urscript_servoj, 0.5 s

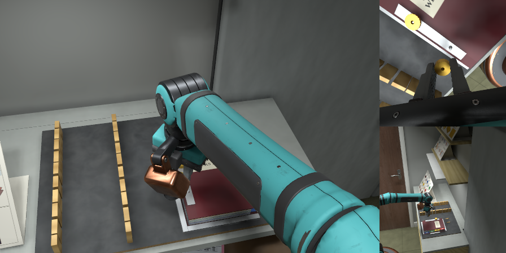R joints 28 0 105 0 75 -126, 580 -278 911, 1 0 -100, -99 -13 -1, 23. Base. Camera 294 137 1572, 38 -59 -71, -81 -58 5
servoj([0.4923, -0.0030, 1.8353, 0.0035, 1.3020, -2.1983])
rq_move(201)
set_base([0.000, 0.000, 0.0000])

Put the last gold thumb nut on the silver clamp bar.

servoj([0.5205, -0.0147, 1.8407, 0.0004, 1.3154, -2.8156])
rq_move(224)
